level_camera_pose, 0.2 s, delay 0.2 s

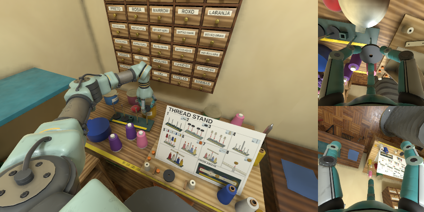R 454 131 -20, 0 100 0, -82 0 57, 142, tips 0 -82 147, 71 41 147, -71 41 147. L -80 527 611, 0 100 0, 93 0 36, 51, tips 0 32 147, 29 -17 147, -29 -17 146. Base. Camera 1536, 0 65 76, 100 0 0
R614533245500600500418500557142t500500500i500500500m500500500 L480632403500600500593500536051t500500500i500500500m500500500 B500500500

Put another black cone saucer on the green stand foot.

L480634402499600500594501535036t500494498i492505497m508505497
